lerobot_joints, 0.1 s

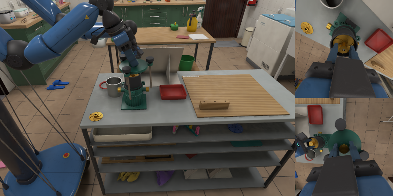R joints -14 34 89 0 -100 0, 671 -72 386, 38 10 -92, 24 -97 0, 36. L joints -6 36 58 0 -94 121, 642 160 221, 0 0 -100, 91 42 0, 37. Torso joints 845. Base. Camera 729 -718 682, -1 80 -59, 100 0 -1
{"right_j1.pos": -13.5, "right_j2.pos": 34.1, "right_j3.pos": 89.1, "right_j4.pos": 0.4, "right_j5.pos": -100.1, "right_j6.pos": -0.3, "right_grip.pos": 38, "left_j1.pos": -5.6, "left_j2.pos": 36.3, "left_j3.pos": 57.8, "left_j4.pos": 0.1, "left_j5.pos": -94.3, "left_j6.pos": 120.6, "left_grip.pos": 40, "t1.pos": 845.0, "forward.pos": 0.0, "left.pos": 0.0, "turn_left.pos": 0.0}

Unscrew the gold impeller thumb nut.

{"right_j1.pos": -13.6, "right_j2.pos": 34.0, "right_j3.pos": 89.6, "right_j4.pos": 0.4, "right_j5.pos": -100.4, "right_j6.pos": -0.3, "right_grip.pos": 0, "left_j1.pos": -5.7, "left_j2.pos": 36.4, "left_j3.pos": 57.5, "left_j4.pos": -0.1, "left_j5.pos": -94.1, "left_j6.pos": 93.1, "left_grip.pos": 40, "t1.pos": 845.2, "forward.pos": 0.0, "left.pos": 0.0, "turn_left.pos": 0.0}
